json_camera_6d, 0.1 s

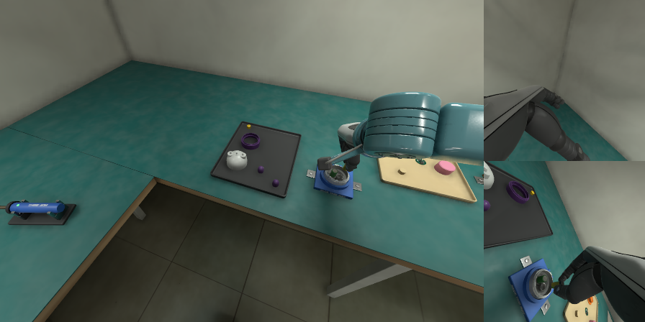R 244 4 444, 31 63 71, 8 -77 64, 0, tips 15 36 124, 16 58 125, 7 44 63. L -112 -262 199, 52 -10 85, 76 51 -40, 96, tips 15 12 123, 21 -106 124, 4 -106 125. Base. Camera 407, 0 -66 -75
{"right": {"position": [0.244, 0.004, 0.444], "rotation": [-0.947, 0.138, 0.289, 0.083, -0.766, 0.637], "gripper": 0.000, "thumb": [0.015, 0.036, 0.124], "index": [0.016, 0.058, 0.125], "middle": [0.007, 0.044, 0.063]}, "left": {"position": [-0.112, -0.262, 0.199], "rotation": [0.389, -0.854, -0.345, 0.760, 0.509, -0.404], "gripper": 0.096, "thumb": [0.015, 0.012, 0.123], "index": [0.021, -0.106, 0.124], "middle": [0.004, -0.106, 0.125]}, "base": [0.000, 0.000, 0.000]}

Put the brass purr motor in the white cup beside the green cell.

{"right": {"position": [0.242, 0.015, 0.454], "rotation": [-0.948, 0.139, 0.288, 0.082, -0.765, 0.639], "gripper": 0.000, "thumb": [0.016, 0.044, 0.121], "index": [0.017, 0.050, 0.122], "middle": [0.007, 0.044, 0.063]}, "left": {"position": [-0.112, -0.263, 0.199], "rotation": [0.389, -0.854, -0.345, 0.760, 0.509, -0.404], "gripper": 0.096, "thumb": [0.015, 0.012, 0.123], "index": [0.021, -0.106, 0.124], "middle": [0.004, -0.106, 0.125]}, "base": [0.000, 0.000, 0.000]}
